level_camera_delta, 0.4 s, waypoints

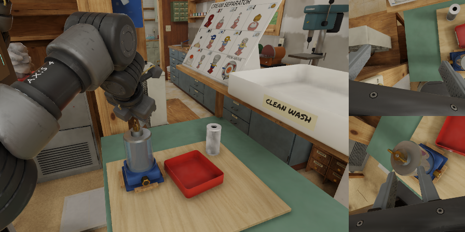R -112 244 516, -6 76 64, 86 36 -36, 32. L -160 -83 817, 39 86 32, 3 34 -94, 110. Base. Camera 521, -1 42 91, 100 3 0

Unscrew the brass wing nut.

R482498553444496497500 L500500501500500500500
